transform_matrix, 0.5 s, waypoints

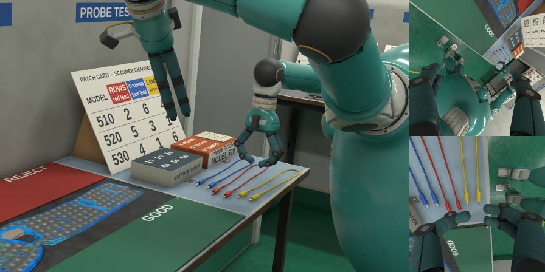R 385 -52 94, -1 5 -100, -100 -6 0, 20, tips 0 -19 129, 12 18 131, -12 18 131. L 307 422 368, 10 -56 -82, 71 -54 45, 126, tips 0 75 145, 12 -74 147, -12 -74 147. Base. Camera -291 1177 542, 55 -79 -27, -81 -58 8
right matrix: 0.065 -0.998 -0.006 0.385 -0.997 -0.065 0.049 -0.052 -0.049 0.003 -0.999 0.094; gripper: 0.020; thumb: 0.000 -0.019 0.129; index: 0.012 0.018 0.131; middle: -0.012 0.018 0.131
left matrix: 0.694 0.713 0.102 0.307 0.632 -0.535 -0.561 0.422 -0.345 0.453 -0.822 0.368; gripper: 0.126; thumb: 0.000 0.075 0.145; index: 0.012 -0.074 0.147; middle: -0.012 -0.074 0.147
base: 0.000 0.000 0.000

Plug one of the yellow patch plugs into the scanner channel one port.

right matrix: 0.075 -0.994 0.078 0.370 -0.996 -0.071 0.055 -0.062 -0.049 -0.082 -0.995 0.005; gripper: 0.021; thumb: 0.000 -0.020 0.130
